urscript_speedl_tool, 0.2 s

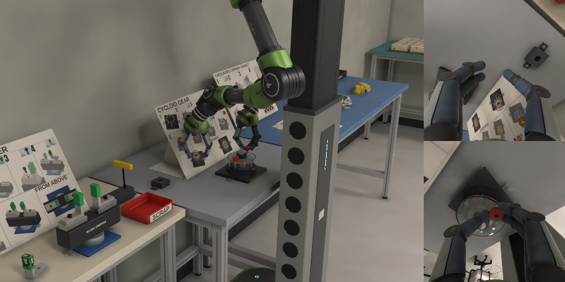R 139 756 1998, 0 100 -1, 93 0 36, 15, tips 0 -16 145, 12 15 146, -12 18 146. L -55 725 1823, -1 100 0, -99 -1 15, 30, tips 0 24 145, 12 -24 146, -12 -23 146. Base. Camera 856, 0 35 94, 100 0 0

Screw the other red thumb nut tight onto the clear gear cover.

speedl(in_tool([0.001, 0.004, 0.021, 0.00, 0.00, 0.00]), a=5) # right
rq_move(254) # right
set_thumb([0.000, 0.000, 0.000]) # right
set_index([0.000, 0.000, 0.000]) # right
set_middle([0.000, 0.000, 0.000]) # right
speedl(in_tool([0.000, 0.000, 0.000, 0.00, 0.00, 0.00]), a=5) # left
rq_move(194) # left
set_thumb([0.000, 0.000, 0.000]) # left
set_index([0.000, 0.000, 0.000]) # left
set_middle([0.000, 0.000, 0.000]) # left
set_base([0.000, 0.000, 0.00])
